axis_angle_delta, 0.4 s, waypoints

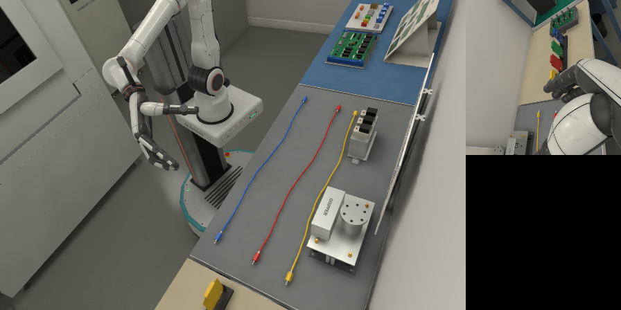R 371 -336 369, 86 42 -29, 29 -88 -38, 136, tips 21 -15 175, 30 148 177, 6 149 178, -18 150 173, -40 147 146. Base. Camera 981 -618 977, -54 39 -74, 71 68 -16

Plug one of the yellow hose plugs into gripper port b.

gripper: 12.6; index: -0.5 0.0 0.0; middle: 0.0 -4.5 -1.2; ring: 0.0 -3.7 -0.4; little: 0.1 -1.7 0.6
